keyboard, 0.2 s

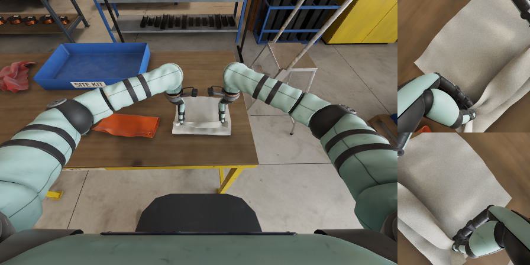R 97 520 373, -3 78 -62, -2 62 79, 0, tips 12 33 105, 18 40 105, 4 41 106. L -71 519 368, 2 79 -62, -2 -62 -79, 1, tips 13 -31 104, 18 -44 105, 3 -46 105. Base. Head 0 55. Camera 556, 0 86 52, 100 0 0

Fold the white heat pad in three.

R> f7 w6 k1 q1 L> f7 w7 k1 x1
